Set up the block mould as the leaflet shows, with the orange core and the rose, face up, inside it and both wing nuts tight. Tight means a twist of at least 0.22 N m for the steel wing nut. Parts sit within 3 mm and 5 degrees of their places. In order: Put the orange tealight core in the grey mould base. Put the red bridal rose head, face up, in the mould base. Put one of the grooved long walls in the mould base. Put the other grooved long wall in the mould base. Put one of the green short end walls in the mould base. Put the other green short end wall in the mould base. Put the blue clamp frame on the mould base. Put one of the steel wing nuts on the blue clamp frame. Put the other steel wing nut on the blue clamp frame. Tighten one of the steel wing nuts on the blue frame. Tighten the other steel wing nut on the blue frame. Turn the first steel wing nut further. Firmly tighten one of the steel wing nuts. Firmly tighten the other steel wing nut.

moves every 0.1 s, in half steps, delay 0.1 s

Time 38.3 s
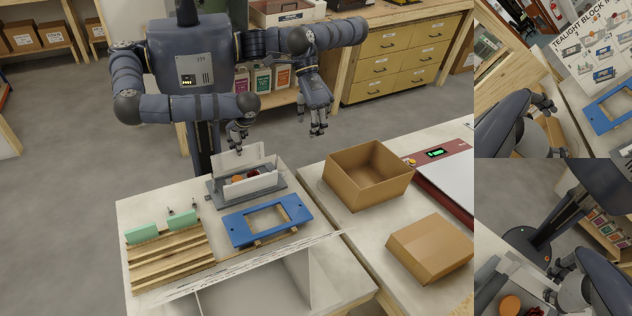C543 R494667438509598483461519590007t515534624i524556625m506556626r490542556l478542551e426609415 L544626417500600500462500593057t515489624i523418625m507417625r490460565l478461560e590591497

R503516501
hold
hold
hold
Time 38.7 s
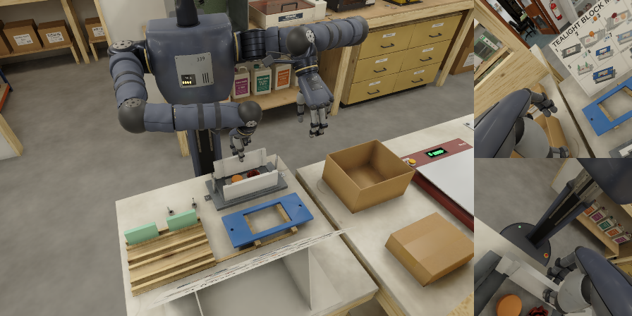C543 R495673439509598483463519591007t515534624i524556625m506556626r490542556l478542551e427614416 L544626417500600500462500593057t515489624i523418625m507417625r490460565l478461560e590591497

R496510502502498499500
R494518502504496498500
R496518502e494518500
R498512501e496520502
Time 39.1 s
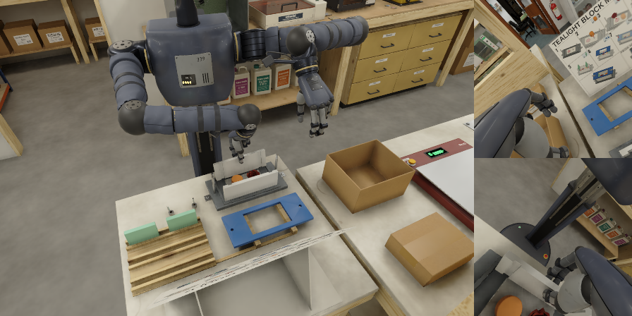C543 R494675439510598485462518591007t515534624i524556625m506556626r490542556l478542551e426615416 L544626417500600500462500593057t515489624i523418625m507417625r490460565l478461560e590591497

R496506502e496522502
R494502502e496520502
R494498502
R494498502502500499500
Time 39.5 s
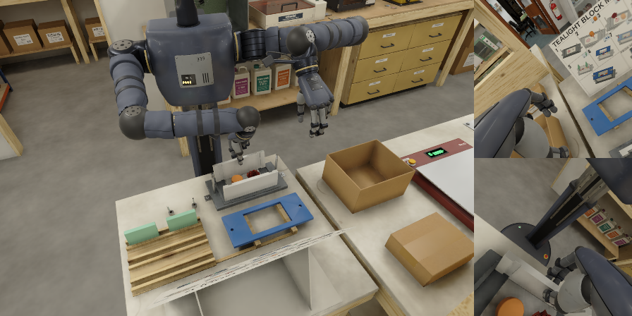C543 R494677439510598485462518591007t515534624i524556625m506556626r490542556l478542551e425620416 L544625416500600500462500593057t515489624i523418625m507417625r490460565l478461560e590591497

R498502496510500504500
R506504489520500511500
R511506485523500512500
R511508485520500511500e527504512
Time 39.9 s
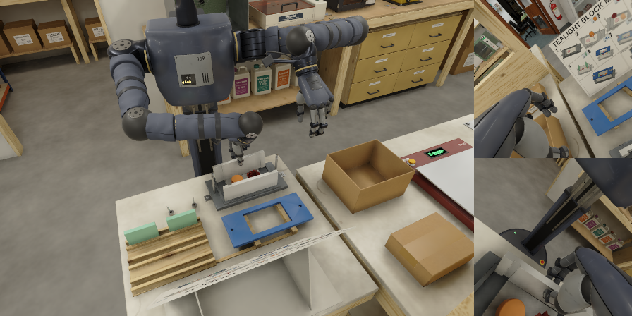C543 R494677438505600495461507592007t515534624i524556625m506556626r490542556l478542551e427621417 L544626417500600500462500593057t515489624i523418625m507417625r490460565l478461560e590591497

R505504491511500506500e516496506
hold
hold
hold
